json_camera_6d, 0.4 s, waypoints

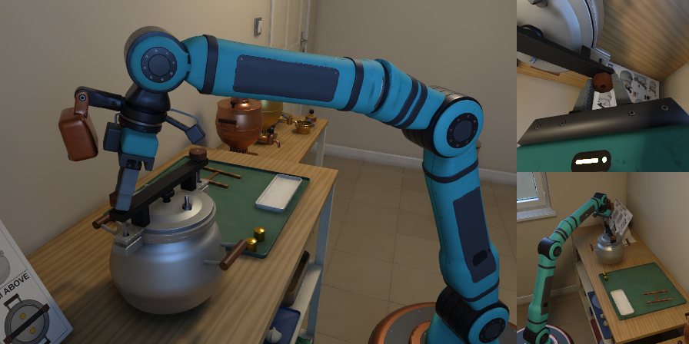R -216 39 677, -31 90 31, 33 41 -85, 32. Camera 601, 4 -91 -42
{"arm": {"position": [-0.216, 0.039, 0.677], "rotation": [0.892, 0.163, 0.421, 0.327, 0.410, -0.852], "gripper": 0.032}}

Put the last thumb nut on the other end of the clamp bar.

{"arm": {"position": [-0.216, 0.038, 0.677], "rotation": [0.893, 0.161, 0.420, 0.326, 0.409, -0.852], "gripper": 0.047}}
